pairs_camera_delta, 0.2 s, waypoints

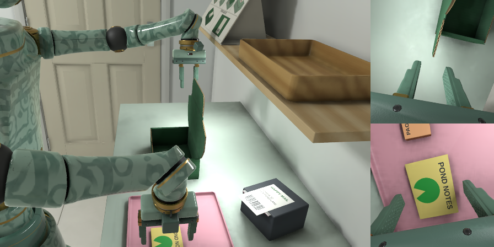R -40 249 696, -6 79 61, 99 -3 14, 93. L 12 -139 1116, -1 97 25, -99 3 -14, 36. Base. Camera 1366, 3 -90 -43

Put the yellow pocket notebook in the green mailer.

R: position x=+0 y=+14 z=+8 rotation rx=+0.1 ry=+0.0 rz=-0.1 grip=-14 | L: position x=+0 y=+0 z=+0 rotation rx=+0.0 ry=-0.5 rz=-0.3 grip=-1 | base forward=+0 left=+0 turn_left=+0.0
